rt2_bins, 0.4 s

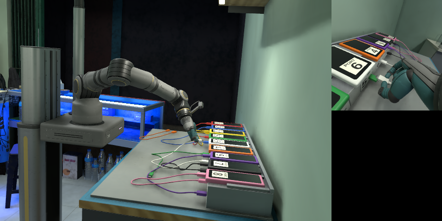R 556 -48 924, 50 -2 -87, -3 -100 1, 3, tips 15 27 90, 15 48 92, 5 38 53. Base. Camera 612 -1247 1250, -16 97 -17, 98 17 6

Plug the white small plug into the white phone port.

0 134 128 128 127 136 126 255 128 127 128 128 129 128 128 128 128 128 128 128
